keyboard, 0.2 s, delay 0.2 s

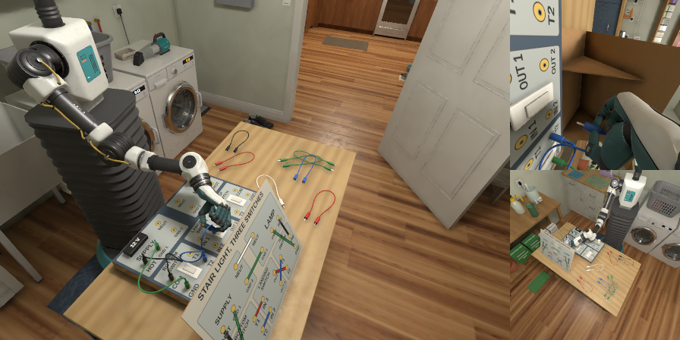R -107 705 491, -16 51 -84, 98 -1 -19, 1, tips 18 35 105, 19 57 107, 7 45 62, -10 43 55, -22 42 51. Base. Camera 830, 2 67 74, 100 -3 0

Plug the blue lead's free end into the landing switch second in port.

> f4 x1 thumb 0 -4 2 index -1 4 2
